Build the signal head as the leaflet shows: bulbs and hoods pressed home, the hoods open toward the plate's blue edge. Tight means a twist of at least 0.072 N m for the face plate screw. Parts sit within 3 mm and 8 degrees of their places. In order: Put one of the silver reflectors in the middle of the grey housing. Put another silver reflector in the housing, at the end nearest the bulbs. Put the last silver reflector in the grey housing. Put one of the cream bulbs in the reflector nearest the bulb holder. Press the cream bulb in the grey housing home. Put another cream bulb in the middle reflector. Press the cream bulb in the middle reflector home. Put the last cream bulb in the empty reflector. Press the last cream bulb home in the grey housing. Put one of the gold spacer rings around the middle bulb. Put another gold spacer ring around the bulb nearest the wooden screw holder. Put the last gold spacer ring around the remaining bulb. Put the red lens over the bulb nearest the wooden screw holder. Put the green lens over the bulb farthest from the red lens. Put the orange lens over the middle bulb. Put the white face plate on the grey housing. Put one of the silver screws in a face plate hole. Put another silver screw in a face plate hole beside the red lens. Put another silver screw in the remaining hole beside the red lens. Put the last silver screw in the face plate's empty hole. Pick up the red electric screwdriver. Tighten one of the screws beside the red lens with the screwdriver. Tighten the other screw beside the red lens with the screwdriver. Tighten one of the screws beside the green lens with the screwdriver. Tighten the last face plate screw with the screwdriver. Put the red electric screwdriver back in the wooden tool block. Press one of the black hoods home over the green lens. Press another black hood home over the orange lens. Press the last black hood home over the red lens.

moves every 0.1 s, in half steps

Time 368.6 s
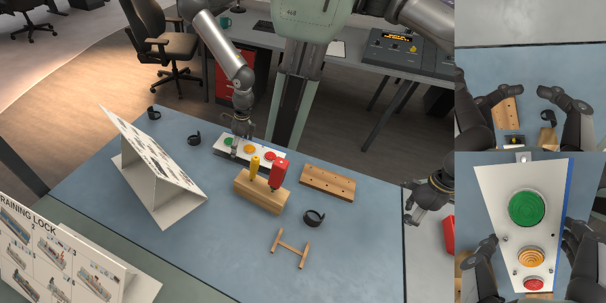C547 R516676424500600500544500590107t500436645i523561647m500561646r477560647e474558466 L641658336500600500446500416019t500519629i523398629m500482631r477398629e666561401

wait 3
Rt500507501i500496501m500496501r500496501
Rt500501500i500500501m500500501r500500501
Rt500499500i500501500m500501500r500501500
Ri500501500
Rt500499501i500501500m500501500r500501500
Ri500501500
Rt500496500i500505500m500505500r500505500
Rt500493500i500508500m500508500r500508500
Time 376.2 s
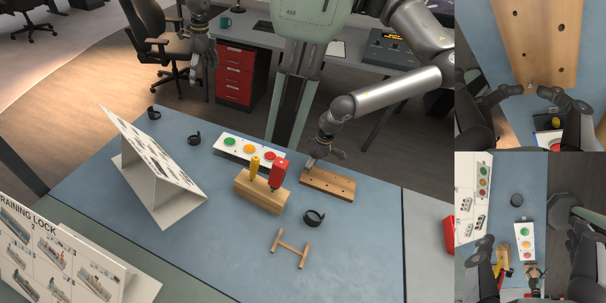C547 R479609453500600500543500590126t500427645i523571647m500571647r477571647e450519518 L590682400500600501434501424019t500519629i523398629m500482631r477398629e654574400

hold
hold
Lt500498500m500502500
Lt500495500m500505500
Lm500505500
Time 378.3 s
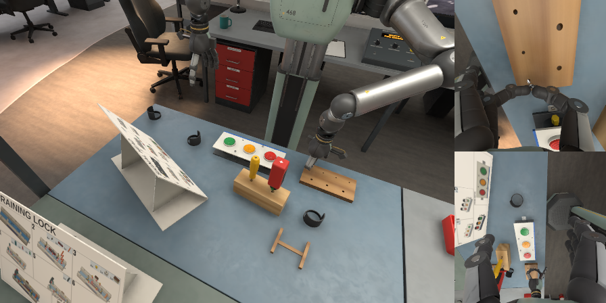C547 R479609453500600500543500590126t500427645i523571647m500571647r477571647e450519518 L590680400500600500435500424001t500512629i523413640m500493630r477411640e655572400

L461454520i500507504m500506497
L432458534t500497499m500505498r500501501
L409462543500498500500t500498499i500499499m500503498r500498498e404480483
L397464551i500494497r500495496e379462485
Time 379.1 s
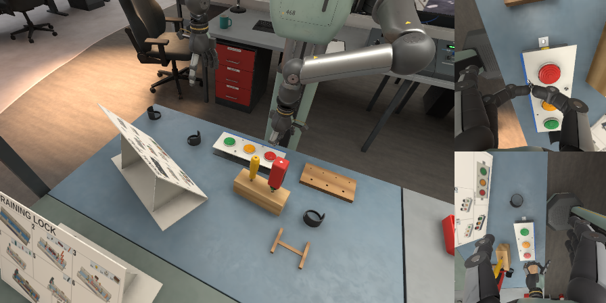C547 R479609453500600500543500590126t500427645i523571647m500571647r477571647e450518518 L555664417500600500437500423001t500512629i523412640m500493630r477408638e615562398

L395480550500498500500i500498498m500503499r500497497
L397488551500498500500
L404496547501498502500
L428512536501498502500
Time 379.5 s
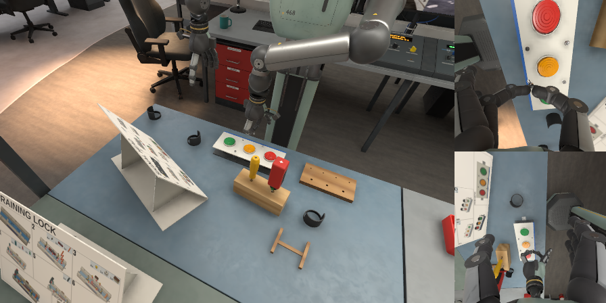C547 R479609453500600500543500590126t500427645i523571647m500571647r477571647e450518518 L531661428501600500438500422001t500512629i523410638m500493631r477408638e592561407

L454526525
L477534512
L495534503
L503522501
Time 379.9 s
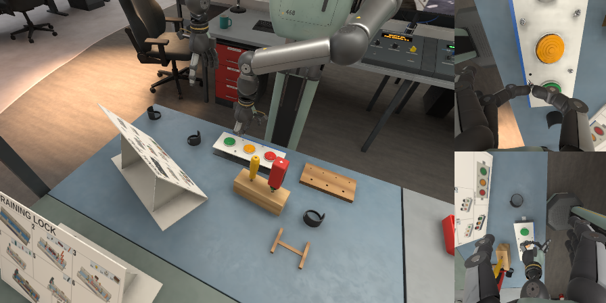C547 R479609453500600500543500590126t500427645i523571647m500571647r477571647e450518518 L522668432501600500438500421001t500512629i523410638m500493631r477409639e585565412

hold
hold
hold
hold
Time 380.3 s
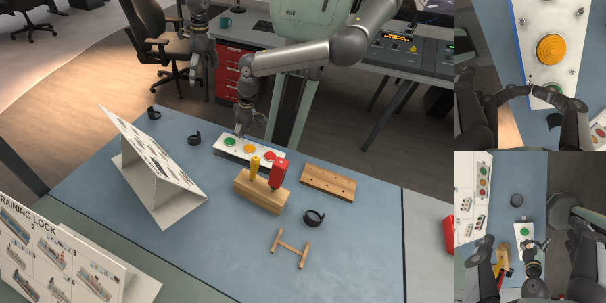C547 R479609453500600500543500590126t500427645i523571647m500571647r477571647e450518518 L522669432500600500438500421001t500512629i523410638m500493631r477409639e585566412

hold
L506498501
hold
hold
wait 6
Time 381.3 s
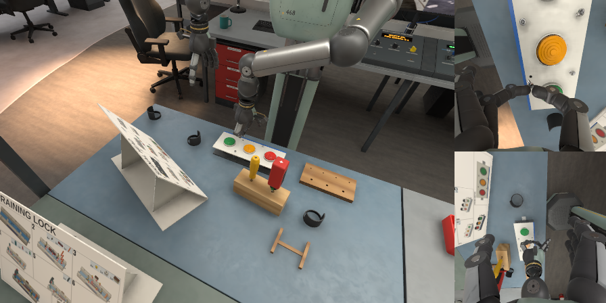C547 R479609453500600500543500590126t500427645i523571647m500571647r477571647e450518518 L522669432500600500438500421001t500512629i523410638m500493631r477409639e585566412

L503500501495500503500
L503502501491500508500
L504502502486500511500
L507504503483498513500
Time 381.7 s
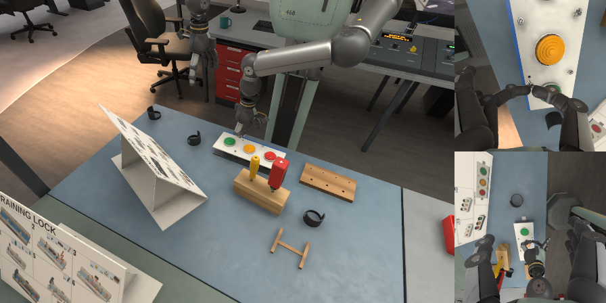C547 R479609453500600500543500590126t500427645i523571647m500571647r477571647e450518518 L522669432495600494438492422001t500512629i523410638m500493631r477409639e586566411

L507504503483498513500
L505504504484500512500
L504502502488500510500
L504502502491500508500
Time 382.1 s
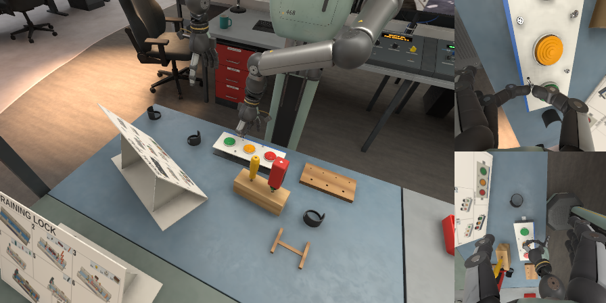C547 R479609453500600500543500590126t500427645i523571647m500571647r477571647e450518518 L522670432486597482440477423001t500512629i523410638m500493631r477409639e588567411

L503500501
hold
hold
hold
L502502499
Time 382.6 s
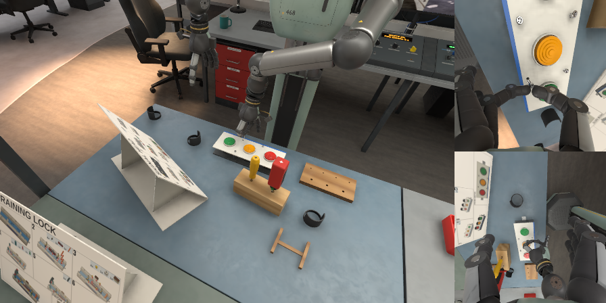C547 R479609453500600500543500590126t500427645i523571647m500571647r477571647e450518518 L522671432484597480441475424001t500512629i523410638m500493631r477409639e588567411

L502506499
L503508501
L501506502
L501506502498500501500
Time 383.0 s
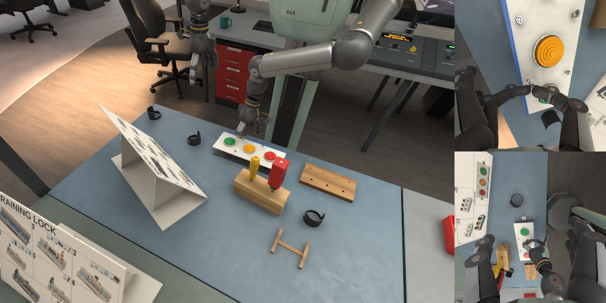C547 R479609453500600500543500590126t500427645i523571647m500571647r477571647e450518518 L522672432484597480441475424001t500512629i523410638m500493631r477409639e588568411

L503506501
L503508501
L503508501
L504508502
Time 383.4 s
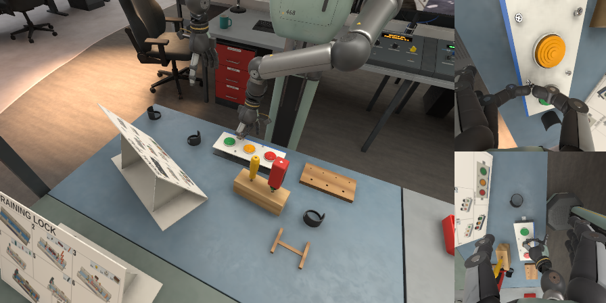C547 R479609453500600500543500590126t500427645i523571647m500571647r477571647e450518518 L522674432484597479441474424001t500512629i523410638m500494630r477409639e588569411

L505510504i500501501m500503499
Li500502502m500503499r500497497
Lt500496500i500503502m500503499r500498498
Lt500496499i500505503m500504498r500499499
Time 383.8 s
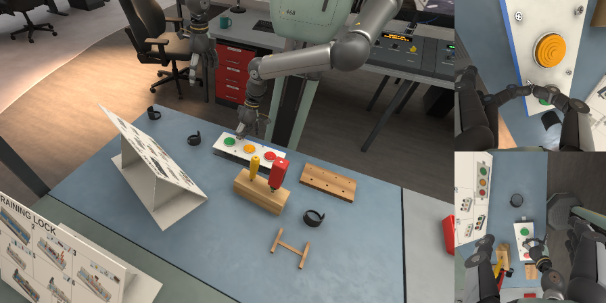C547 R479609453500600500543500590126t500427645i523571647m500571647r477571647e450518518 L522674432484596479441474424001t500513628i523411639m500495629r477410640e588569411

Li500507504r500499499
Lt500495499i500507504m500503499r500499499
L503488501i500506503m500503499
L503472501t500497499i500505502r500497498
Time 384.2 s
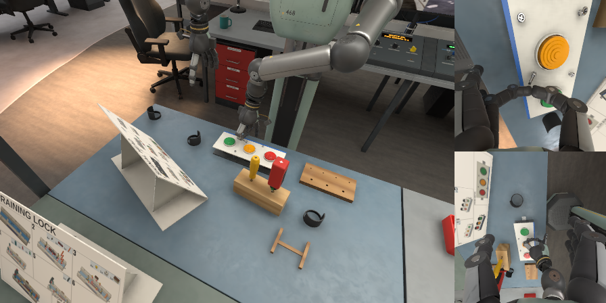C547 R479609453500600500543500590126t500427645i523571647m500571647r477571647e450518518 L522674432484597480441474424000t500510628i523419643m500496629r477415642e588569411

L503470501m500504498
L504476502t500497498i500502501r500496498
L503486501
hold
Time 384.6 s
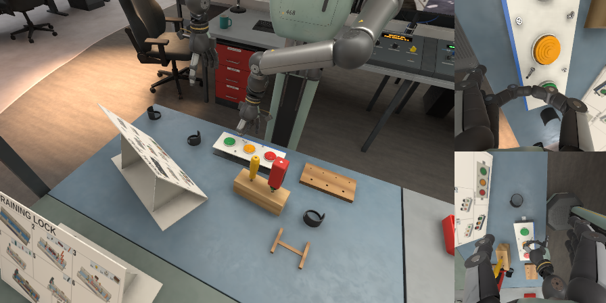C547 R479609453500600500543500590126t500427645i523571647m500571647r477571647e450518518 L522670432484597480441474424000t500510628i523422645m500496629r477413641e588567410

L503500501t500499500i500499500m500501500r500498498
Li500494497r500497498
L503498501i500492496r500497498
L503498498502502499500i500492496r500499499
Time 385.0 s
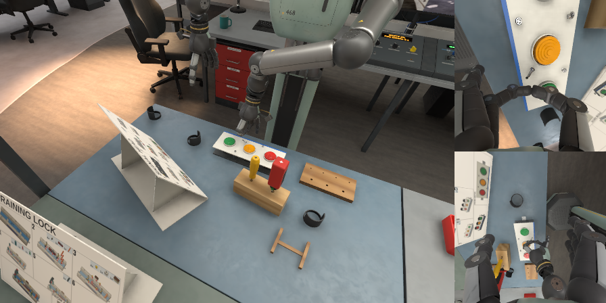C547 R479609453500600500543500590126t500427645i523571647m500571647r477571647e450518518 L522670432484597480441474424000t500510629i523419644m500496630r477410639e588567410

L508502490506512494500t500501500i500491495m500498500r500497498
L512508481511524488500t500504500i500488492m500493501r500493494
L514512477515530483500t500507501i500487491m500489501r500491493
L513516480515532483500t500506500i500488491r500492493
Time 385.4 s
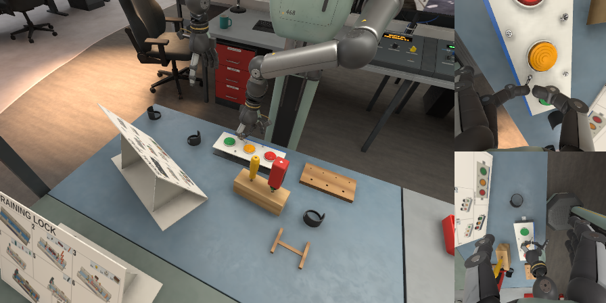C547 R479609453500600500543500590126t500427645i523571647m500571647r477571647e450518518 L524671429489599487430483430002t500512629i523407637m500492630r477405636e590566409

L507522489515532483500r500491492
L502524496515528486500
L503514501509516492500r500496496
L503504501502506496500t500501500r500496496
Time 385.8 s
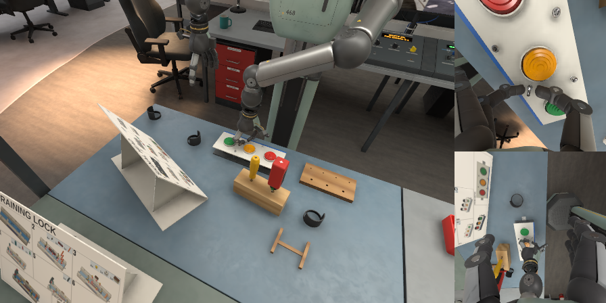C547 R478609453500600500543500590126t500427645i523571647m500571647r477571647e450518518 L525676427500600500415500447015t500517629i523398630m500484631r477400631e587567411

hold
Lr500496496
hold
L503498501
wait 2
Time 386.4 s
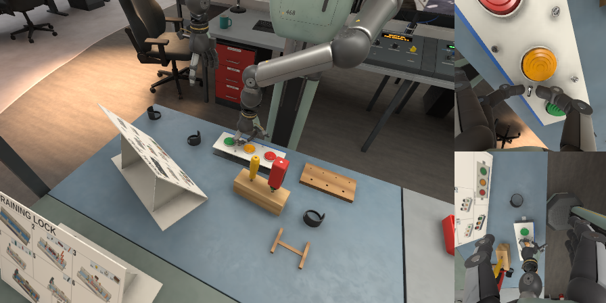C547 R479609453500600500543500590126t500427645i523571647m500571647r477571647e450518518 L525676427500600500415500447015t500517629i523398629m500484631r477401632e587567411

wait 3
L503500501
L504502502
L502504503
L501504502
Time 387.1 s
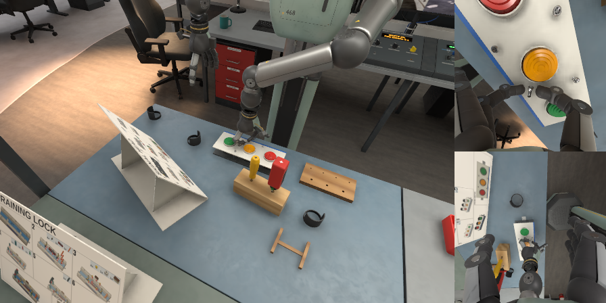C547 R479609453500600500543500590126t500427645i523571647m500571647r477571647e450518518 L525677427500600500415500447015t500517629i523398629m500484631r477401632e586567412

L503502501
hold
hold
L503500501
Lm500499500
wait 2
Lm500499501
L503498501
L503496501t500501501
hold
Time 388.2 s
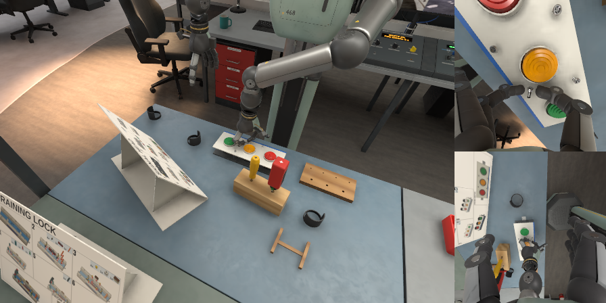C547 R479609453500600500543500590126t500427645i523571647m500571647r477571647e450518518 L525677427500600500415500447016t500518629i523398629m500484631r477401632e586567412

L503496501
hold
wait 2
Lt500496500m500504500r500497497
Lt500495500m500505500
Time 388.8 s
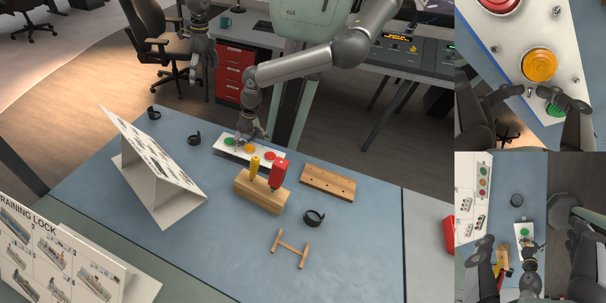C547 R479609453500600500543500590126t500427645i523571647m500571647r477571647e450518518 L525677427500600500415500447016t500518629i523398629m500484631r477401632e586567412

Lt500495500m500506500
Lt500496500m500506500
Lt500496500m500506500r500496496
Lm500506500
